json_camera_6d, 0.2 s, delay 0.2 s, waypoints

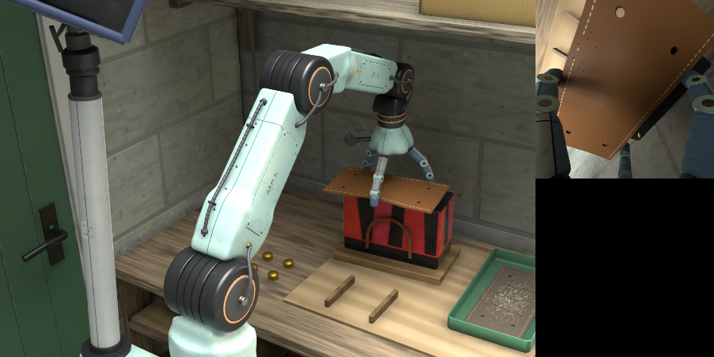R 275 13 1689, 7 88 47, 51 -44 74, 142, tips 0 -92 141, 76 44 142, -77 45 142. Base. Camera 990, -5 -90 -44
{"arm": {"position": [0.275, 0.013, 1.689], "rotation": [-0.859, -0.186, 0.477, 0.507, -0.438, 0.742], "gripper": 0.142, "thumb": [0.000, -0.092, 0.141], "index": [0.076, 0.044, 0.142], "middle": [-0.077, 0.045, 0.142]}, "base": [0.000, 0.000, 0.000]}

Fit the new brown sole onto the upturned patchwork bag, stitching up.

{"arm": {"position": [0.314, -0.005, 1.753], "rotation": [-0.859, -0.179, 0.480, 0.503, -0.471, 0.725], "gripper": 0.142, "thumb": [0.000, -0.088, 0.143], "index": [0.074, 0.043, 0.143], "middle": [-0.074, 0.041, 0.144]}, "base": [0.000, 0.000, 0.000]}
